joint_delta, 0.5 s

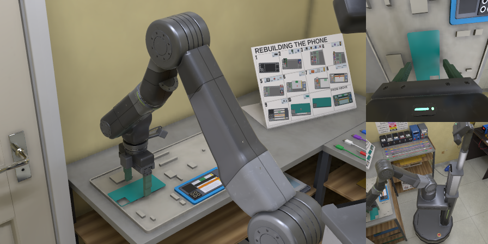R joints -27 51 83 0 46 -84, 562 186 34, 0 0 -100, -93 -37 0, 83. Torso joints 503. Base. Camera -556 429 866, 83 -28 -48, -32 -95 1

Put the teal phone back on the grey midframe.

R499512496500492501500 B500500500
